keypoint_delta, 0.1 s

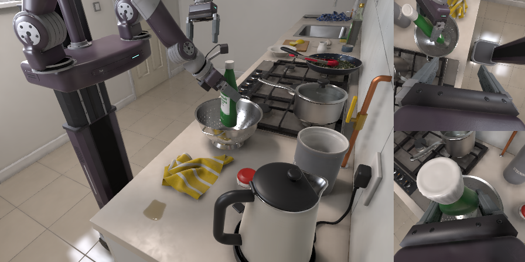R 96 354 754, 68 71 21, 30 -1 -95, 77. L 7 221 931, -8 91 -41, -88 13 46, 94. Camera 553, -3 56 83, 100 6 0

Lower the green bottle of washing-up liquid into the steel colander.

R499541499502500491497500510 L500500499
